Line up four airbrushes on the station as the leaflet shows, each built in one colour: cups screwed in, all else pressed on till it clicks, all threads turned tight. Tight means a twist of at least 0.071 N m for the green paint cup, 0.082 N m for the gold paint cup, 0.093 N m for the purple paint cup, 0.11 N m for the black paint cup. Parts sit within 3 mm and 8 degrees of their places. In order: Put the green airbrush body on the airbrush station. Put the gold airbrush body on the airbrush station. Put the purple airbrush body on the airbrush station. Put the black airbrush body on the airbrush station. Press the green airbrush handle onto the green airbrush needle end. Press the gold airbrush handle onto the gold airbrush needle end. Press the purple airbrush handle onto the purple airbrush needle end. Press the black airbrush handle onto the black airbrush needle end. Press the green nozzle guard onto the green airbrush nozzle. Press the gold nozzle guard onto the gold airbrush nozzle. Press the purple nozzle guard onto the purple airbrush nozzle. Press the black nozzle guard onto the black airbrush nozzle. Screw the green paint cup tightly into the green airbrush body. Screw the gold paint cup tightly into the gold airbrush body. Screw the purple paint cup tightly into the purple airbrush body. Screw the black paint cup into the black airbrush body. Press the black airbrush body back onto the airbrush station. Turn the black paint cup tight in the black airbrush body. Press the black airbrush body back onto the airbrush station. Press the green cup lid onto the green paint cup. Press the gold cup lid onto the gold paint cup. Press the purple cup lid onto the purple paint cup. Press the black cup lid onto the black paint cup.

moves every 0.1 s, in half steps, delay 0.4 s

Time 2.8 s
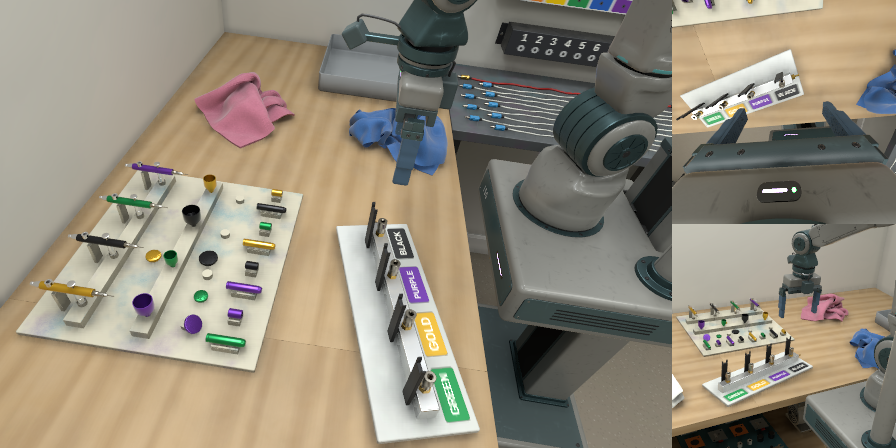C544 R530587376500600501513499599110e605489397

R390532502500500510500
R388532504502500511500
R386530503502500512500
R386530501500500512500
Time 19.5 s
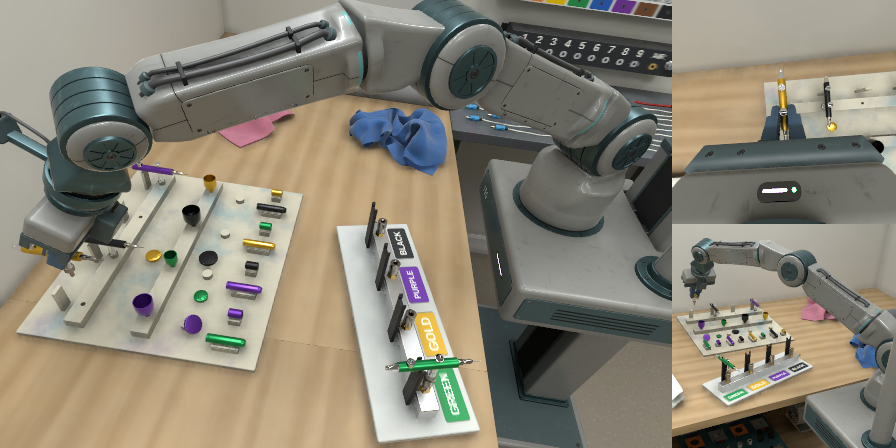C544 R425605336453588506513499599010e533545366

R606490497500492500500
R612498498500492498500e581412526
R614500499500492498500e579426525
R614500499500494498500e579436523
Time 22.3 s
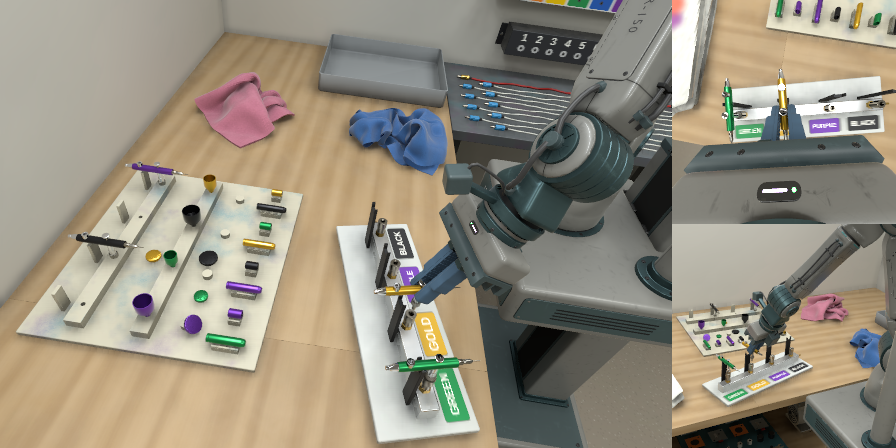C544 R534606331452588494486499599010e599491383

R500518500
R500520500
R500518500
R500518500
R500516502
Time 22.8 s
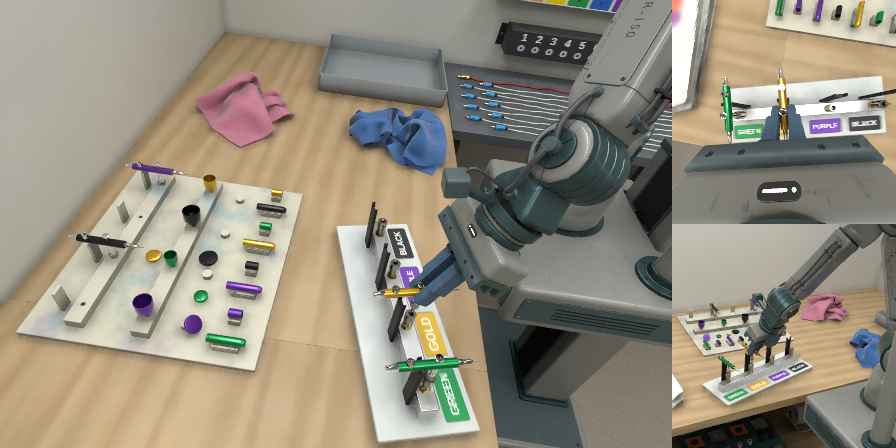C544 R534608331452588494486499599010e598492382

R500516502
R502518500
R502522500
R502518500
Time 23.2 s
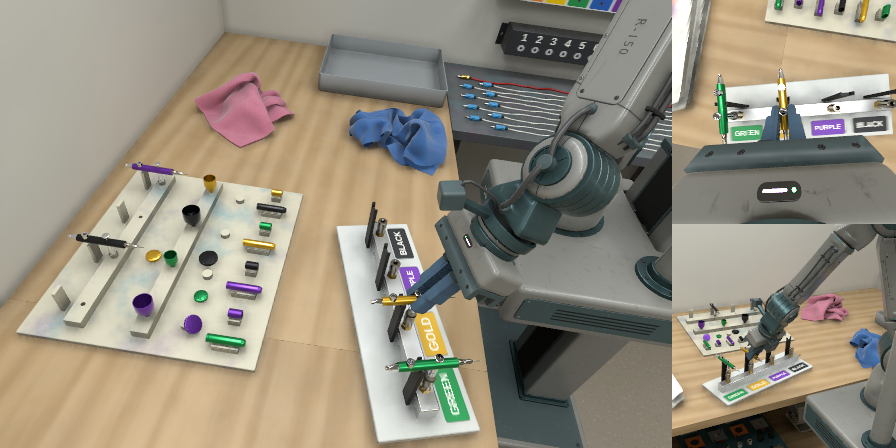C544 R534612331452588494486499599010e596492379

R502508500
R500498502
R500492500
R500490500
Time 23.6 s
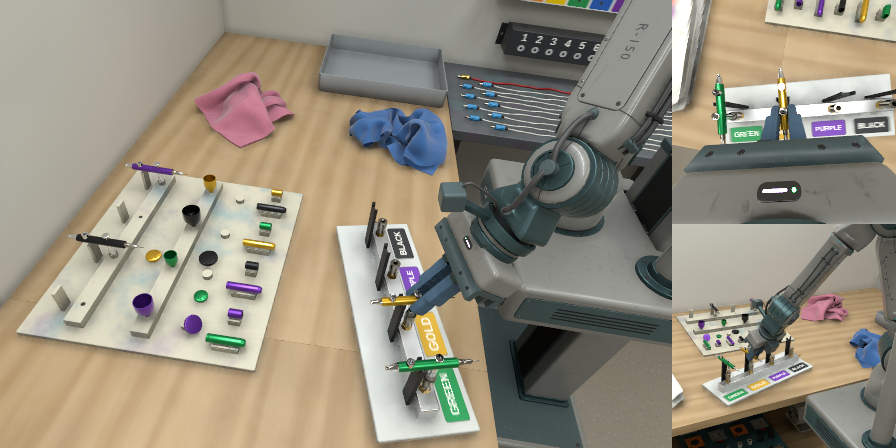C544 R534613331451587494486499599011e596493378

hold
hold
R502498500500500500500
hold
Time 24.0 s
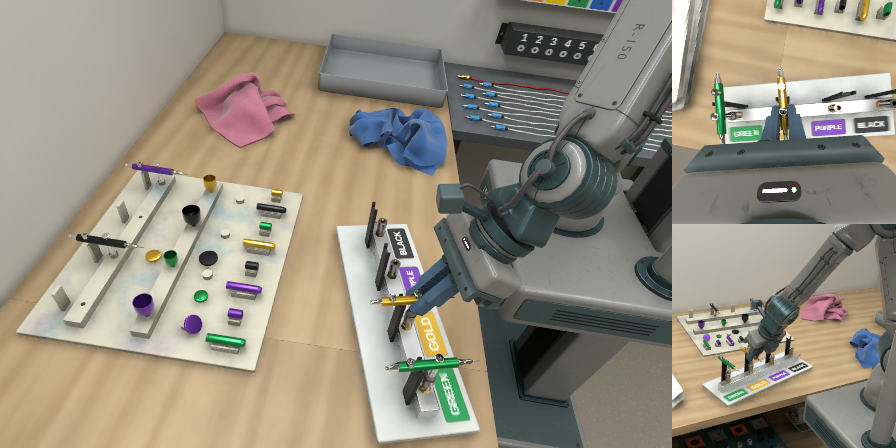C544 R534613331452588495486499599011e596493378

hold
hold
R500500500
hold
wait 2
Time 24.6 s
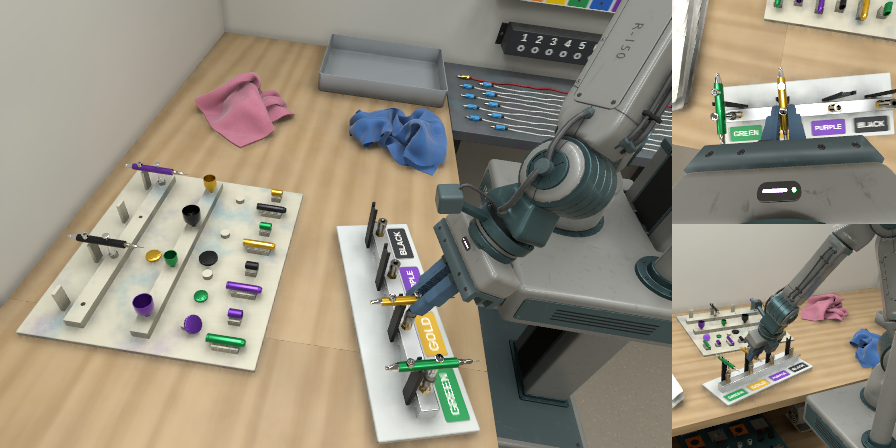C544 R534613331453588495486499599010e595493378

R500500500500500500513
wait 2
R500490502
R500476502
R493458505
R484444512498500500509
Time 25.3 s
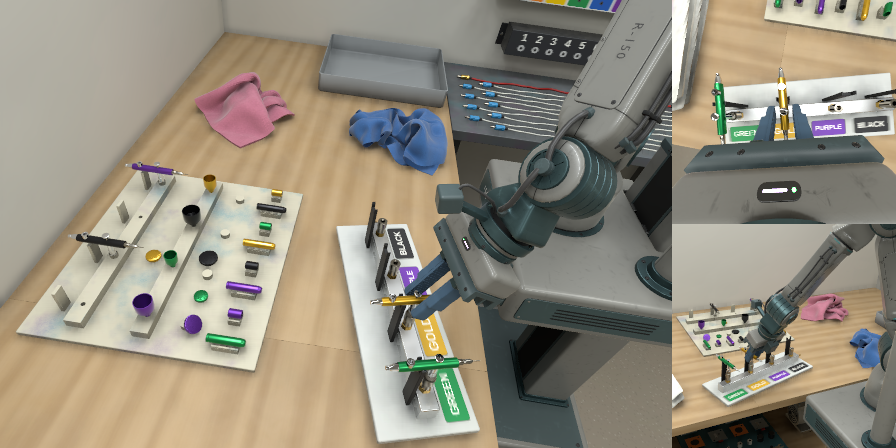C544 R534613331453588495486499599023e595493378

R464442524498502498500
R443450537501504496500
R425468548501506496500
R412486556499506496500
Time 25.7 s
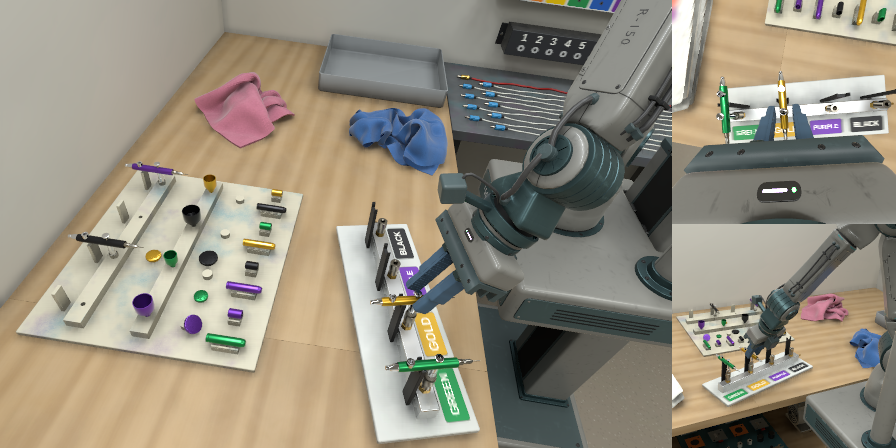C544 R533608331453588495486499599023e597492382

R406496564499506496500
R402500565501506494500
R402500563501506494500
R404500565501508496500
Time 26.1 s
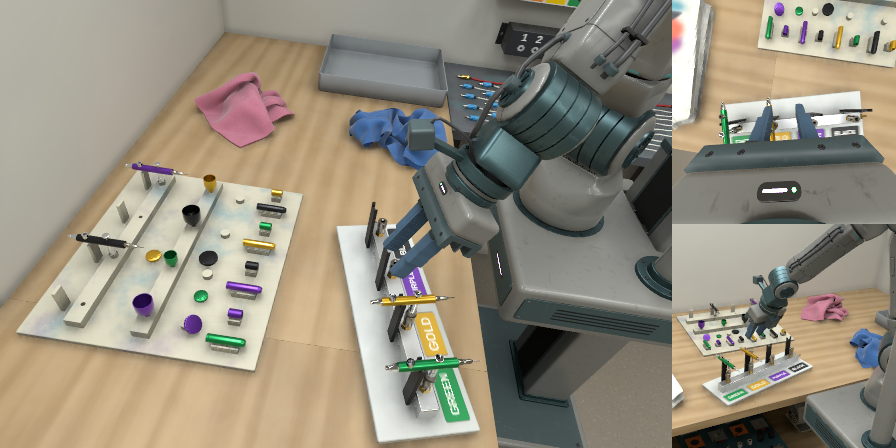C544 R525599337454589495488499599032e599490388

R404500565501508496500
R404500563499506496500
R404500563499506496500
R404500565501508496500
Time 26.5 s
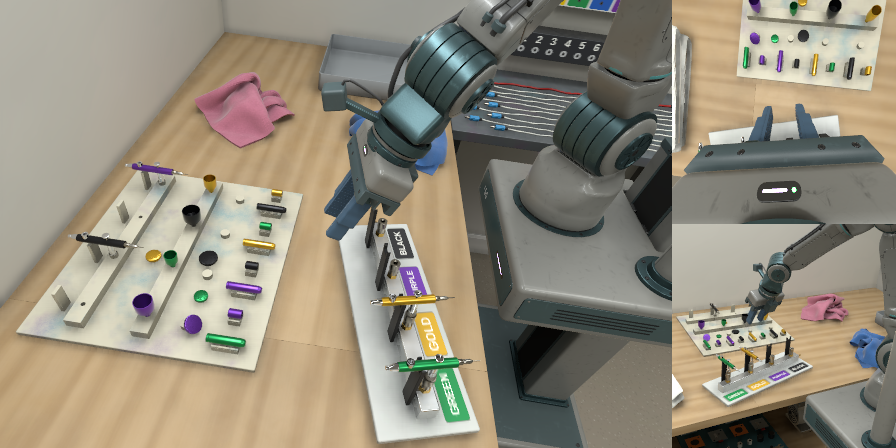C544 R504598352459591497493500600032e590492388

R404500563501508494500
R404502563501508494500
R404502565501508496500
R404500563501506496500
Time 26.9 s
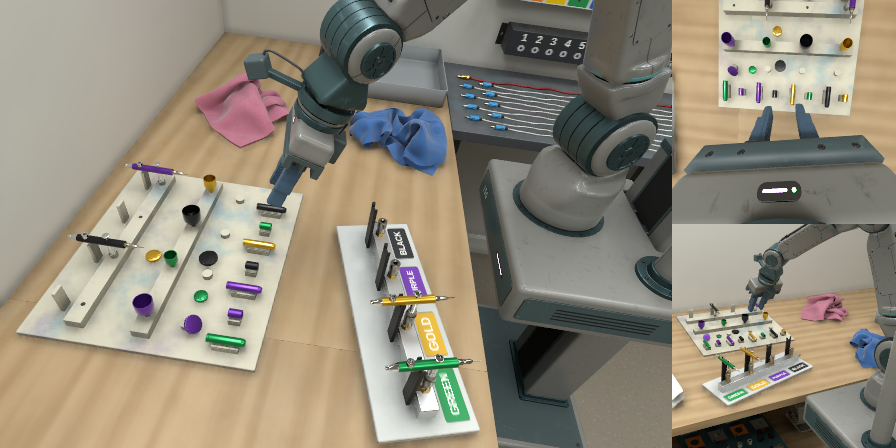C544 R484598365462592498498501600032e577497390

R404500563501506496500
R404500563501508496500
R409508560501508496500
R416518557501506496500
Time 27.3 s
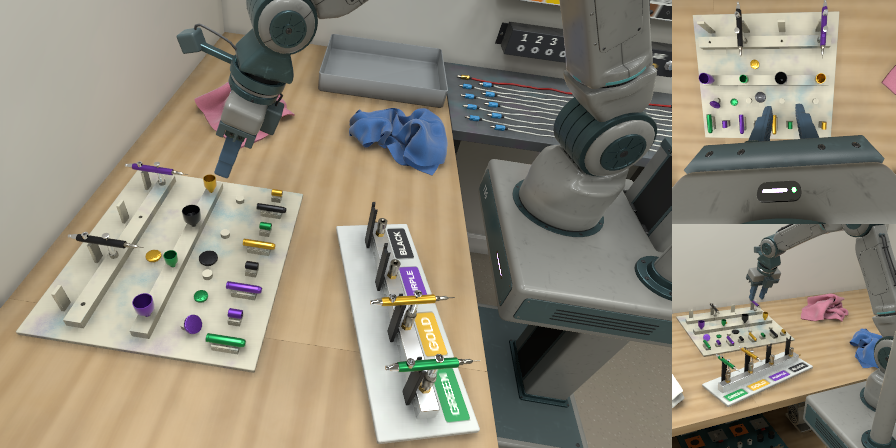C544 R467598377466594501504501600032e562504394

R429538549500504498500
R445558536500504500500
R464564522500504500500
R478556513
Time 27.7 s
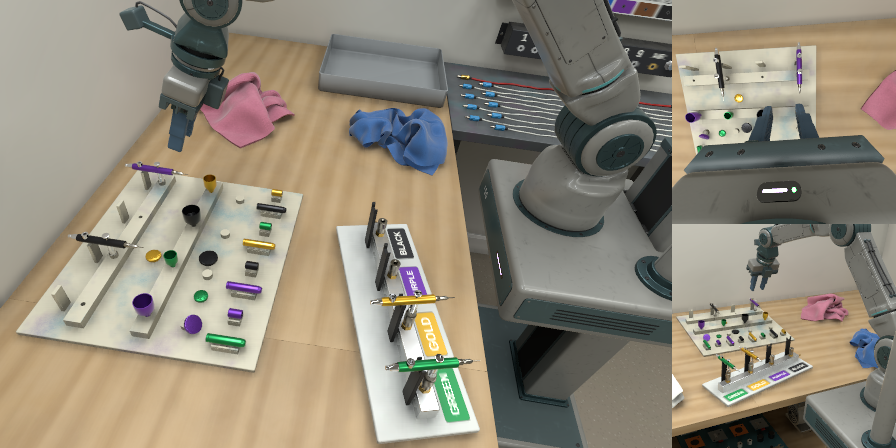C544 R445598392470595503509500600032e546516398

R491534507
R497514504500500500500
hold
hold
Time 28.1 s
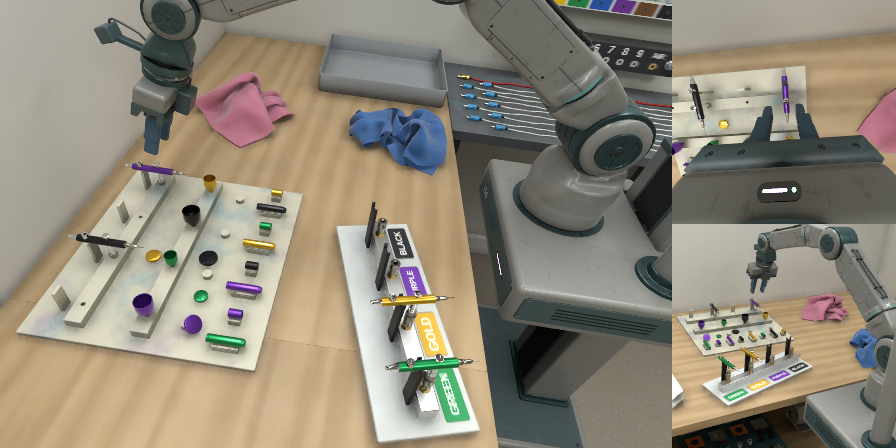C544 R433609401472596504512500599032e535530401

hold
hold
R500508498
R500518498
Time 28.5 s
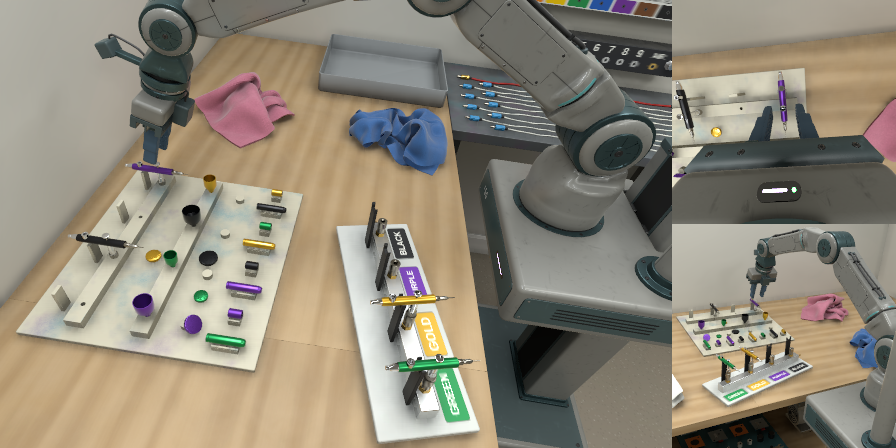C544 R432613402472596504513500599032e533533402

R500528498
R500534500
R502534500
R502530500
R502520500
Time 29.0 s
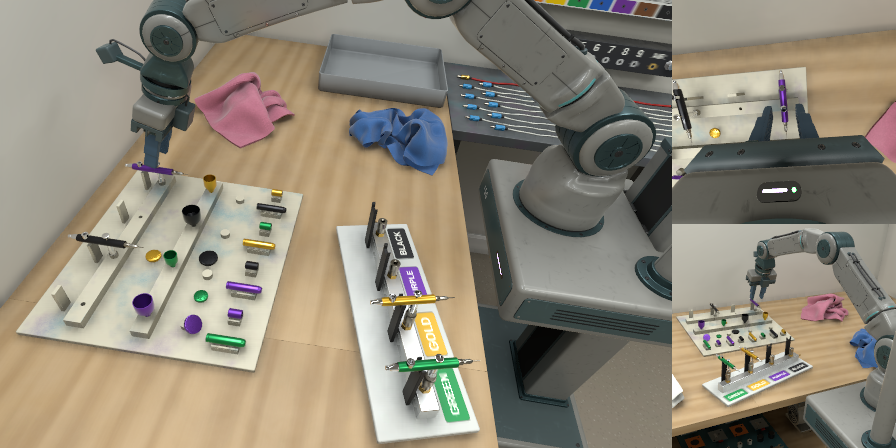C544 R432616401472596504513500599032e533534401

R500512500
hold
hold
R500500500500500500467
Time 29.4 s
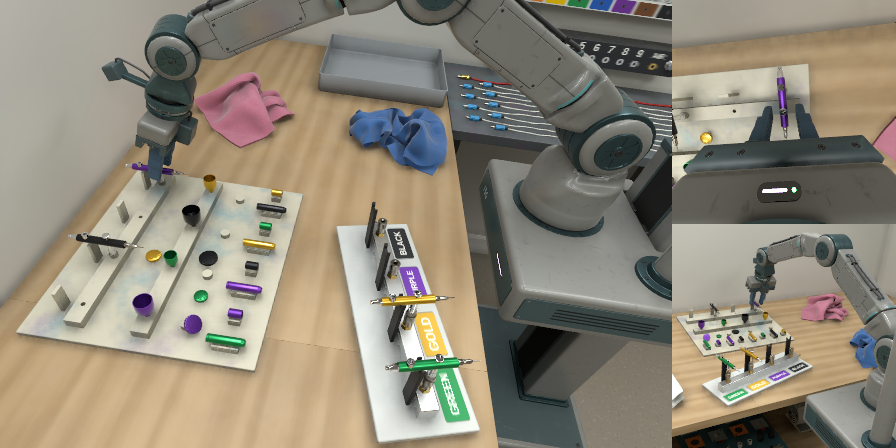C544 R432622401472596504513500599032e531536401

hold
hold
hold
hold
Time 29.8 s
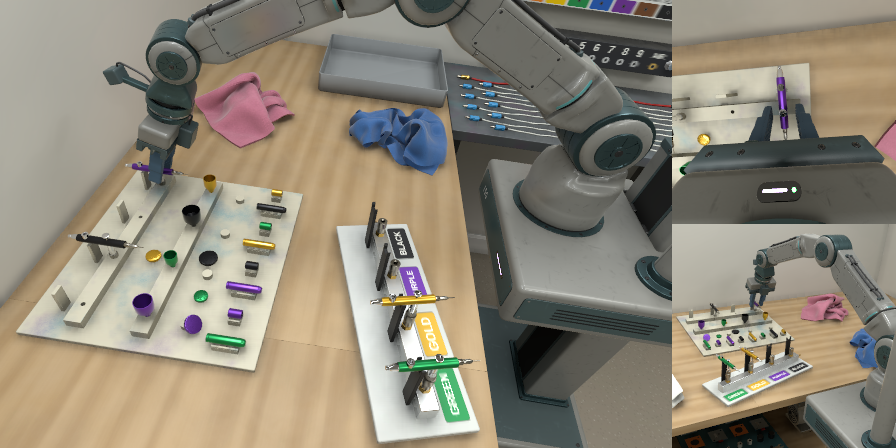C544 R432623401472596504513500599032e531536401

hold
R500494500
R500484500
R500466498
R502448498
R507424497
R511408496
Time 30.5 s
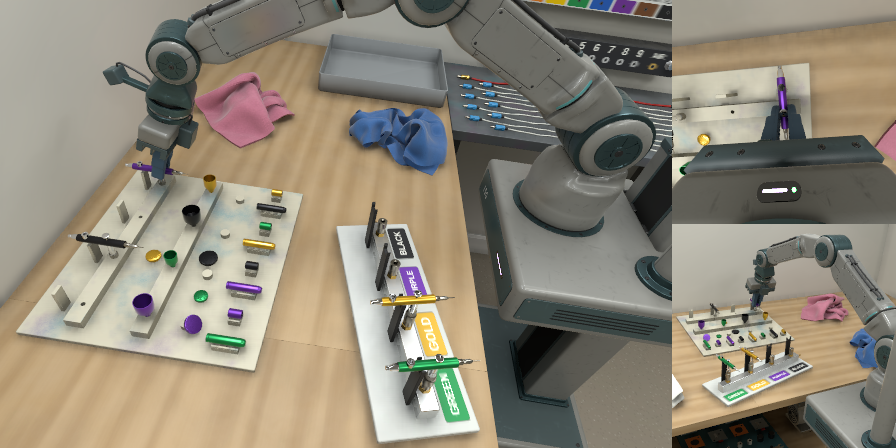C544 R432623401472596504513500599010e531536401

R513394494
R515394492500498500500
R526406488
R541424483500496500500
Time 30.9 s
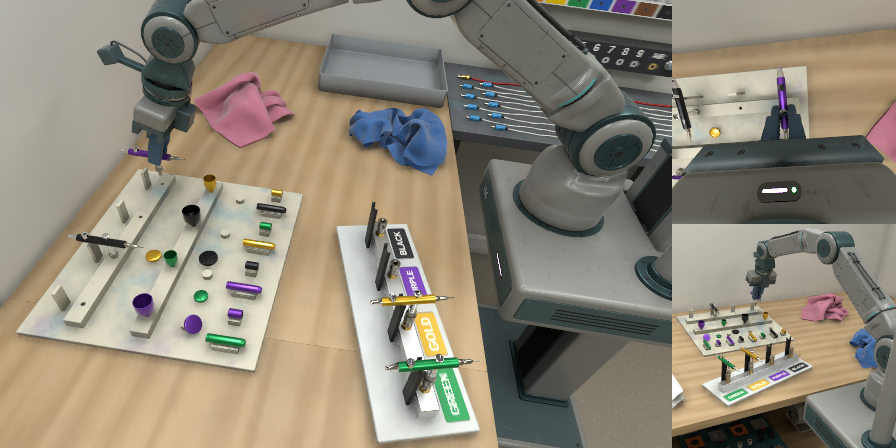C544 R433613401472596504513500599010e533532401

R564450470500494500500
R583474463500494500500
R596490457500494500500
R601496454500492498500
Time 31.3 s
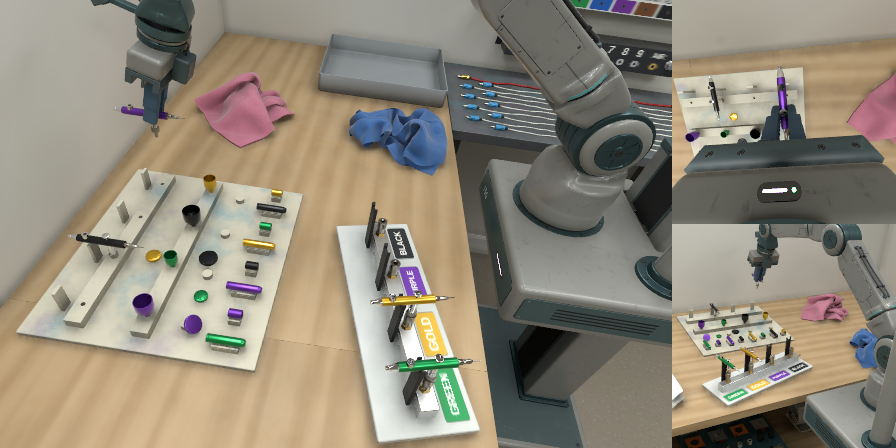C544 R436592399471596503512500599010e540524400

R601498452500492498500
R601500452500492498500
R603500452500492500500
R603498454500492500500
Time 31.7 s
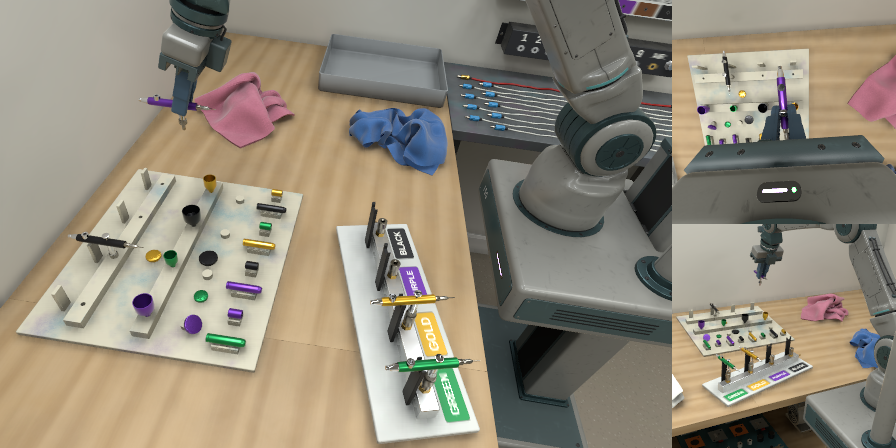C544 R452585392471596502508500600010e554509398

R603498454500492498500
R601498454500494498500
R601500452500492498500
R603500452498492500500
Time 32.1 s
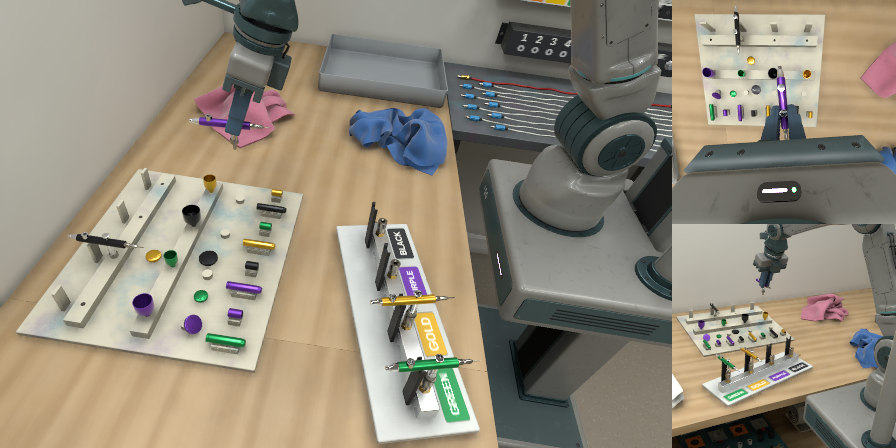C544 R473585381471596501502500600010e571499396

R603500452498492500500
R601498452500492500500
R599502453500492498500
R596508457500494498500
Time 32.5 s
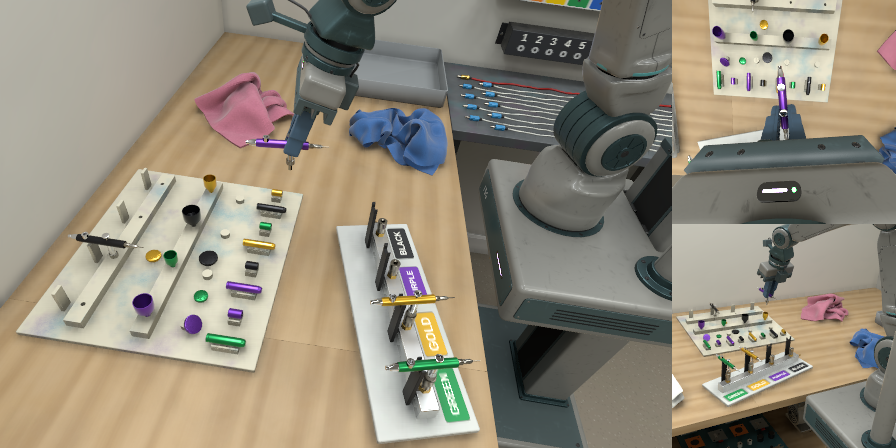C544 R494585371471596500496499600010e587492394

R583528463500494498500
R566548470500494500500
R542572479
R529584486
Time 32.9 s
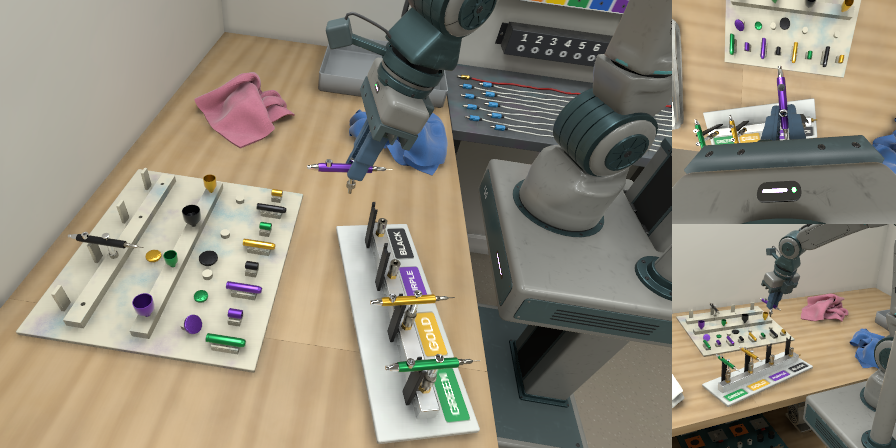C544 R512585362470595498491499600010e603489395

R518574491
R511552494
R507524497498498500500
R502510500
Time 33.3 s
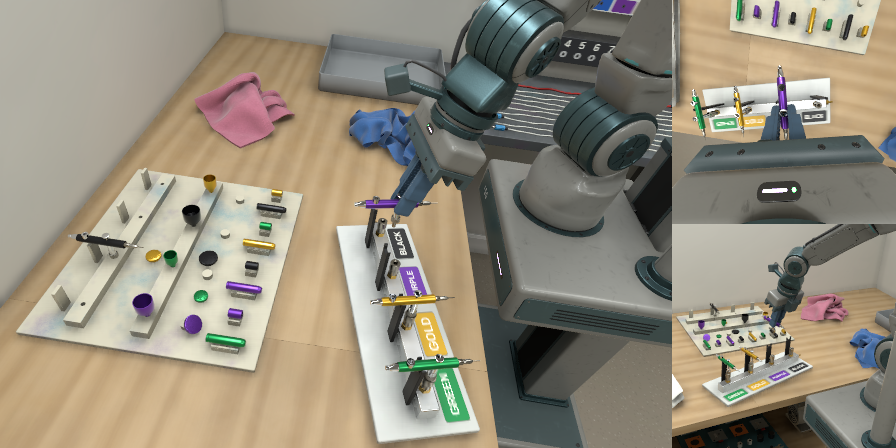C544 R528593355471596497487499599010e607489395

R500500502500500500500
hold
hold
R500506500
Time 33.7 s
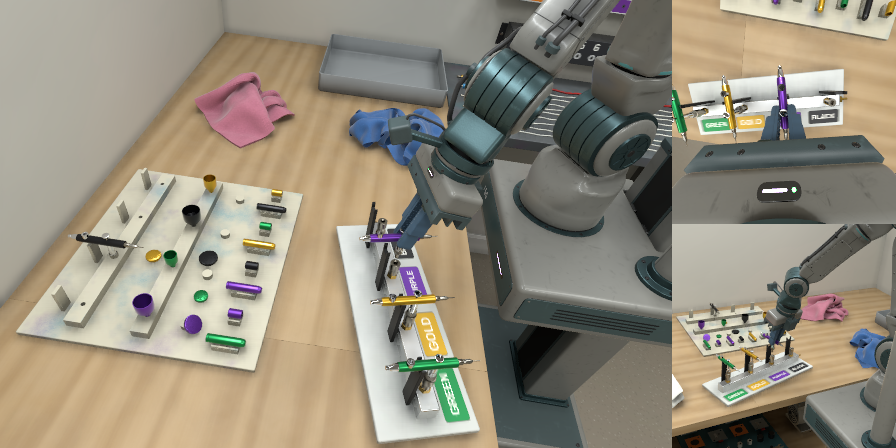C544 R531606353471596496486500599010e600490392

R500512500
R500518500
R502520500
R502518500
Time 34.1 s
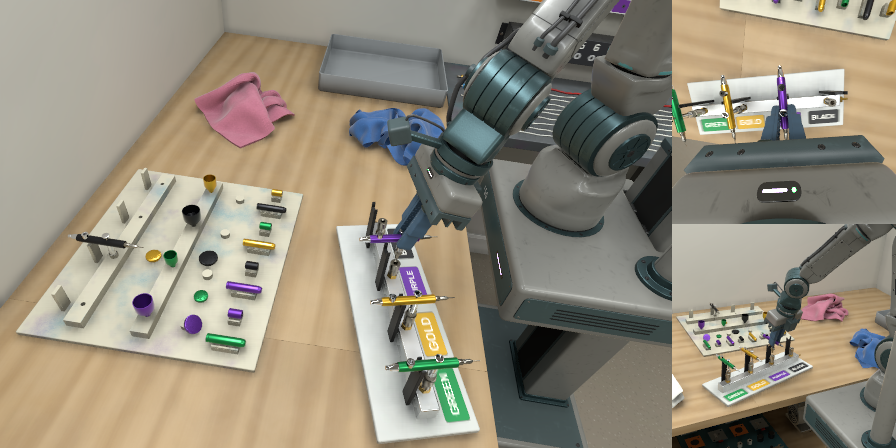C544 R531607353471596496486500599010e600490392

R500518500
R500518500
R500516500
R498518502
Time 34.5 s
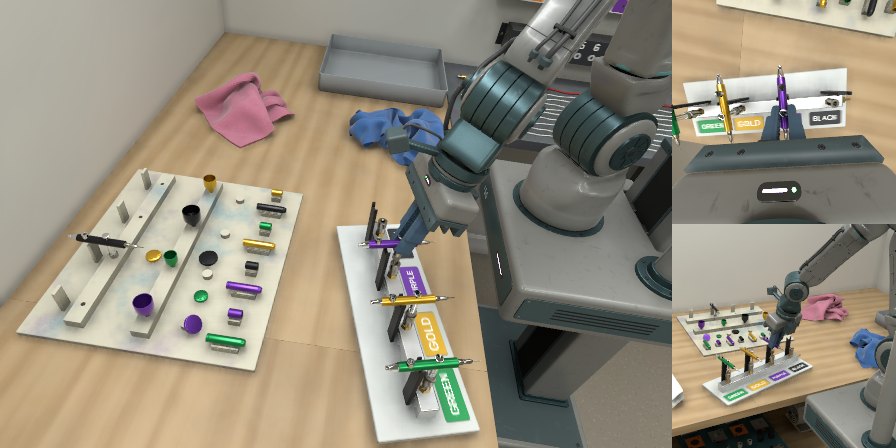C544 R531610353471596496486500599011e597490391

R498522502
R498518502
R500508502
R500498502
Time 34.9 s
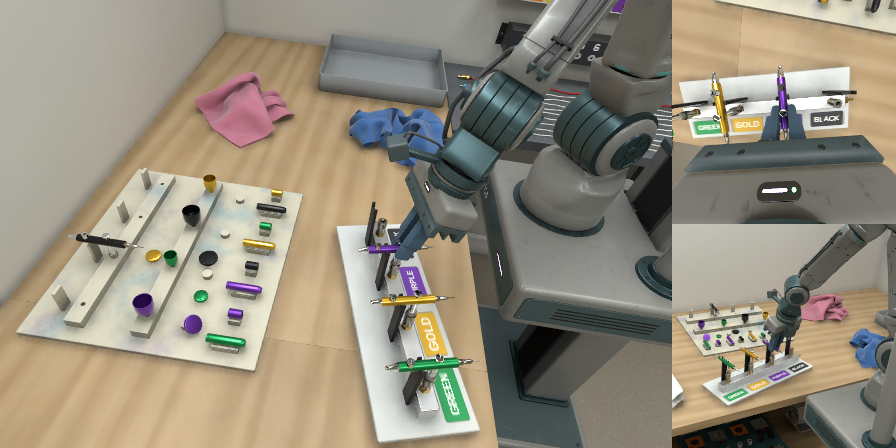C544 R532612353471595496486500599011e595491390

R500492502
hold
R500490502
hold
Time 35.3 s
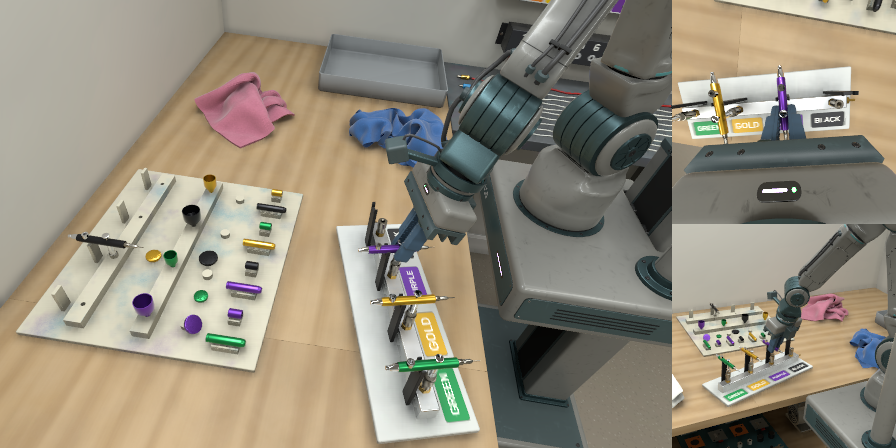C544 R531613353470595496486500599011e595491390

hold
R502498502
hold
hold
hold
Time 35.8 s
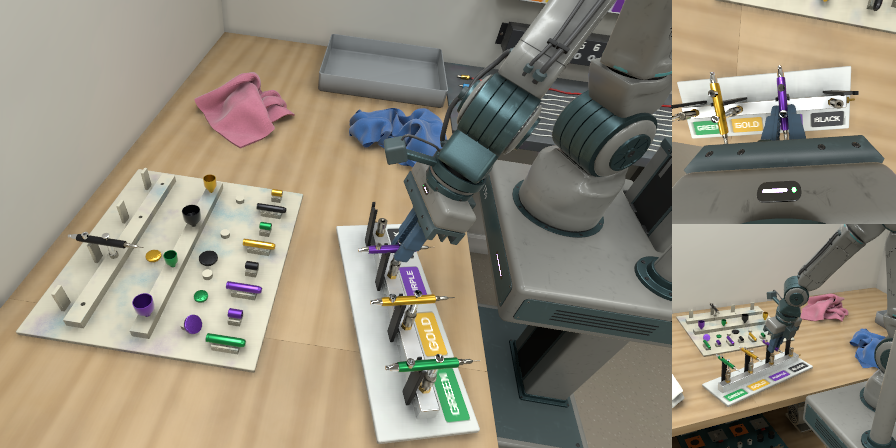C544 R531613353471596496486500599010e595491390

R500500500
hold
hold
hold
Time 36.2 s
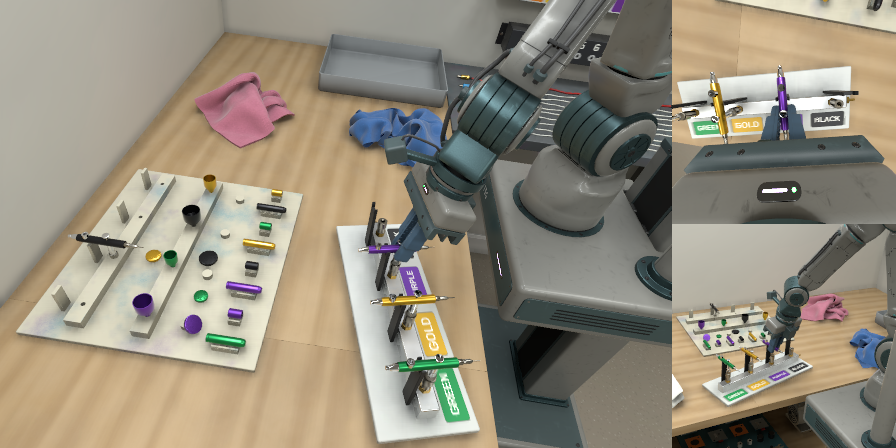C544 R531613353471596496486500599010e595491390

R500500502500500500513
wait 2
R500490500
R498476500
R488464500
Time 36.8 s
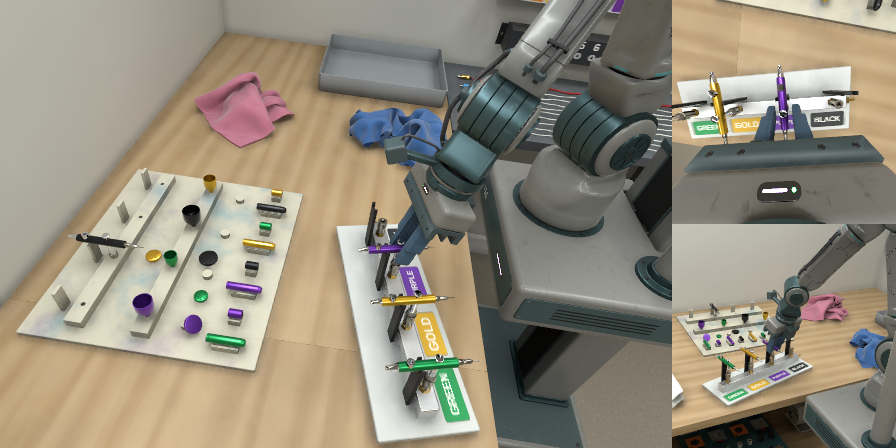C544 R531613353471596496486500599023e595491390

R473460502500502500509
R447464501500504500500
R423470501500506500500
R402480502500508500500
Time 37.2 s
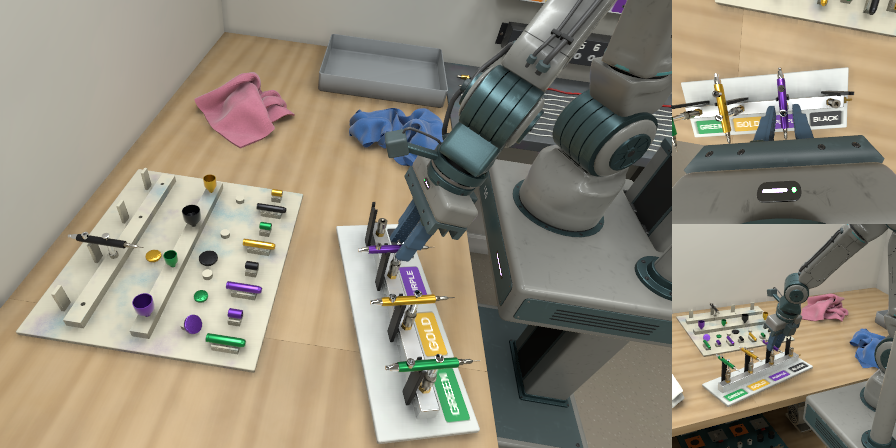C544 R531610353471596496486500599023e597490391

R394488503500508500500
R392494504500508500500
R390498504500508500500
R390500504500508500500
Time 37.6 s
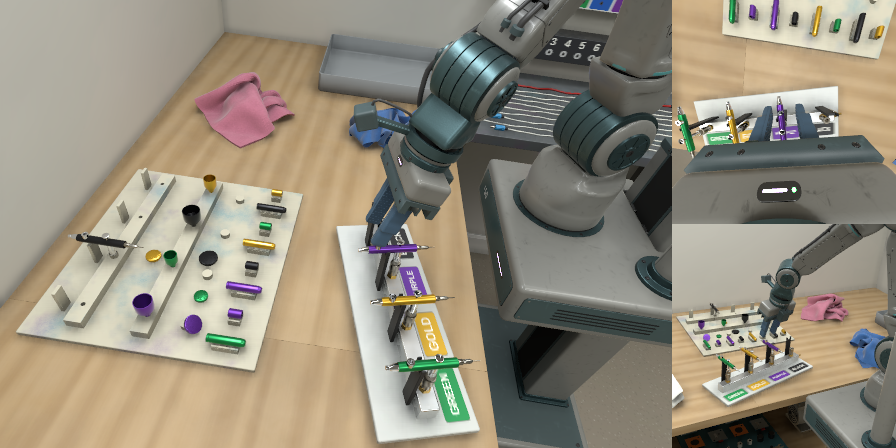C544 R519603353471596497489500599032e595491392

R390500504500508502500
R390500502500508502500
R390500502500508502500
R390500502500508500500
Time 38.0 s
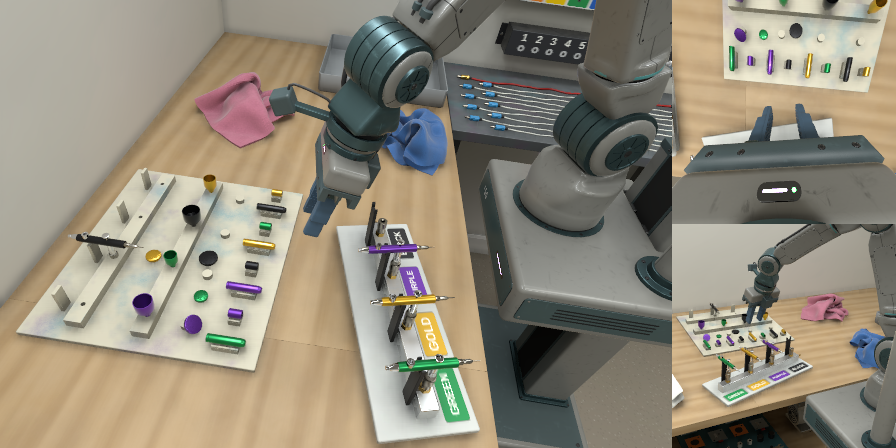C544 R496602355472596499495500600032e579495390

R392500504500508500500
R392500502500508502500
R390502502500508502500
R394508501500506502500
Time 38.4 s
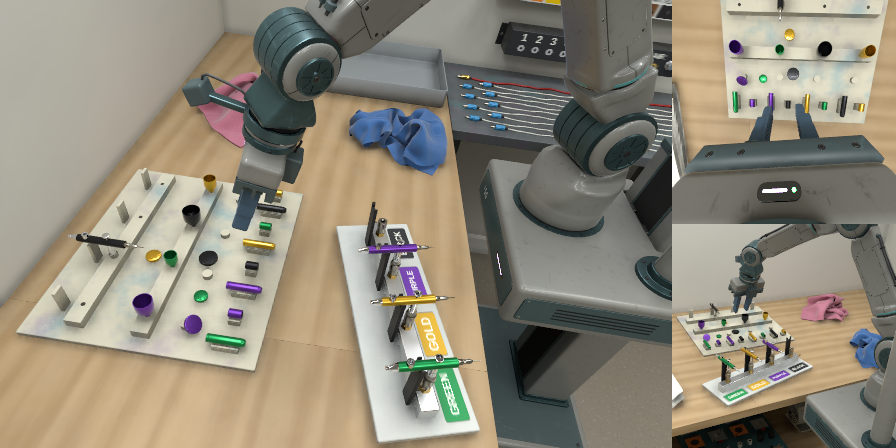C544 R473602355472596500501500600032e563504388

R398522501502506502500
R404534502502506502500
R413548502500506502500
R429548502500506502500
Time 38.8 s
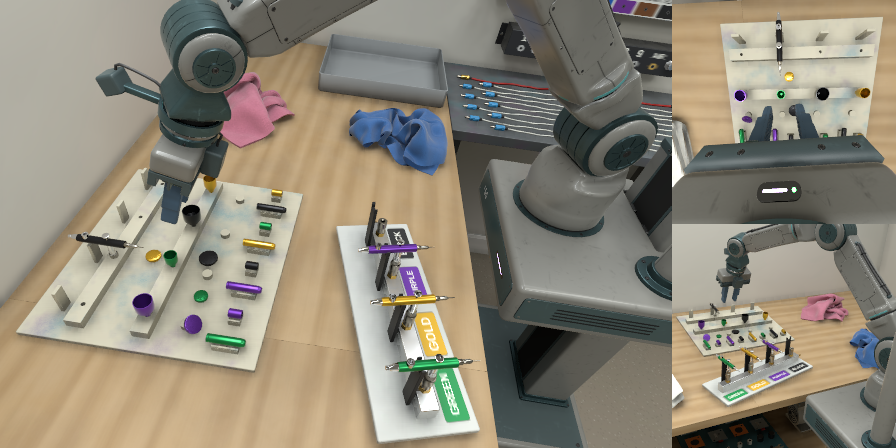C544 R454602356472596502506500600032e547517385

R449536500500504502500
R472520499
R488508500
hold
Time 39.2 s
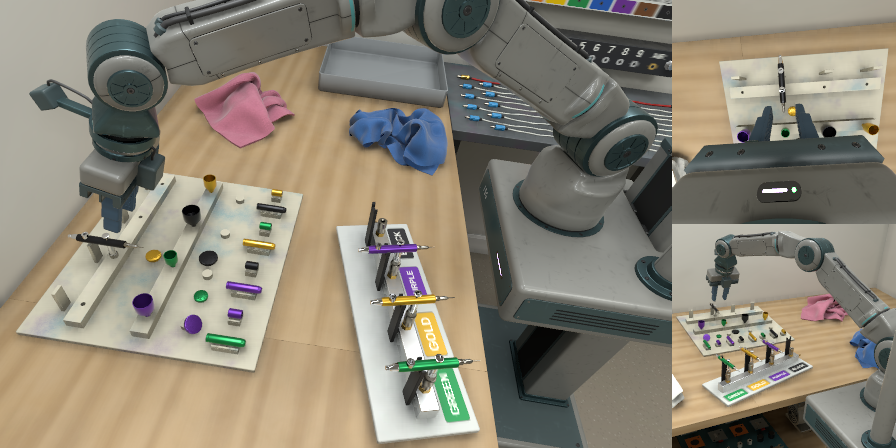C544 R432610358472596504511499599032e533537382

hold
hold
hold
R500508500
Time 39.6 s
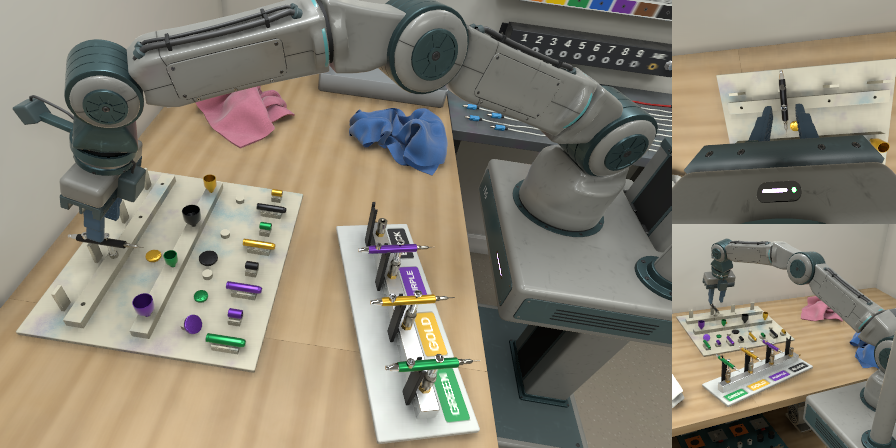C544 R426614358472596504513500599032e527549380

R500516500
R500528502
R500534502
R500536502
R500530500
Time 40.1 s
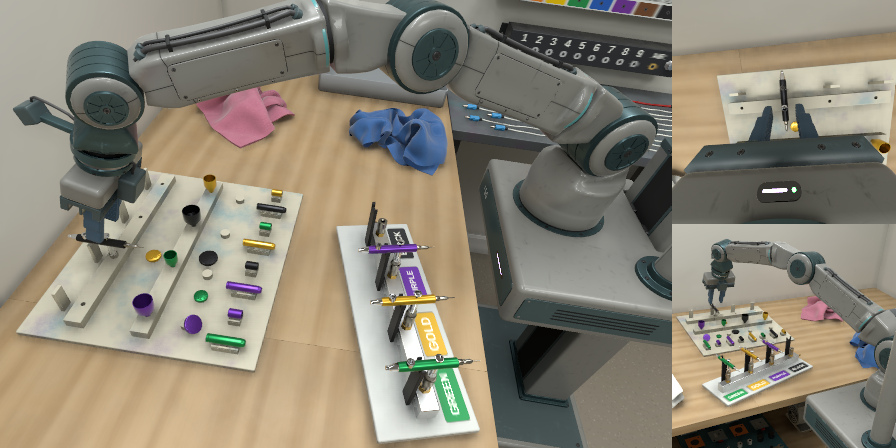C544 R426615357471596504512500599032e527549380

R500520500
R500512500
hold
hold
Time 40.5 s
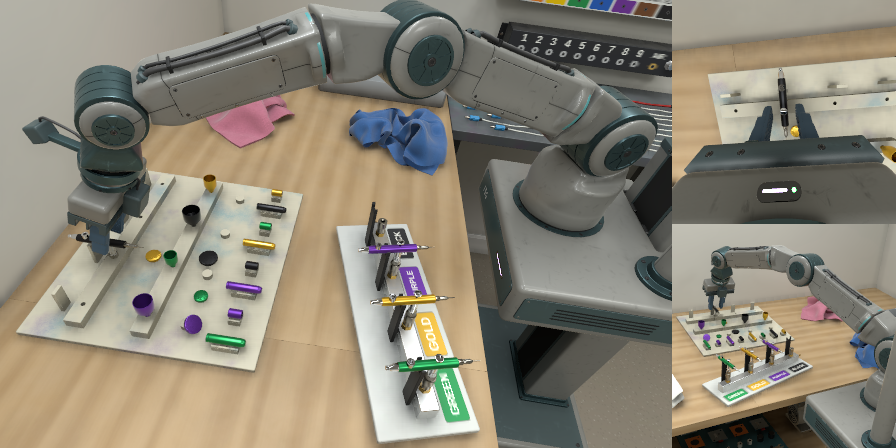C544 R426621358471596504512500599032e526551380

R500498500500500500467
hold
hold
hold
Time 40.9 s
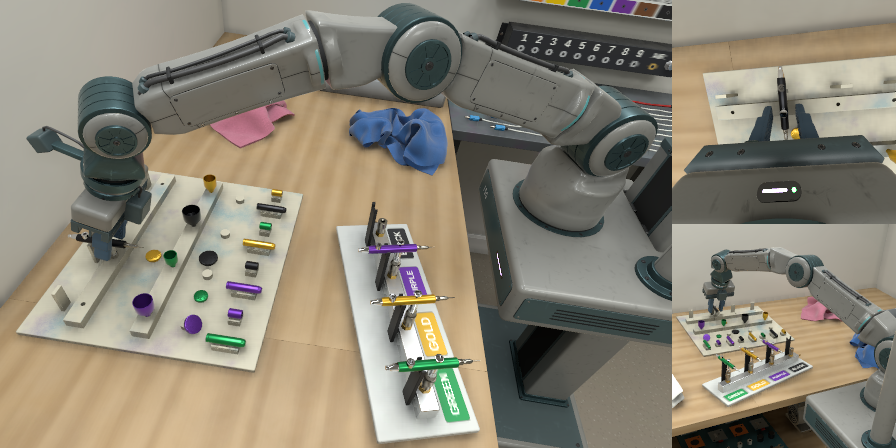C544 R426624358471596504512500599032e526552380

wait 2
R500494500
R502486500
R502468500
R504450503
R506428501
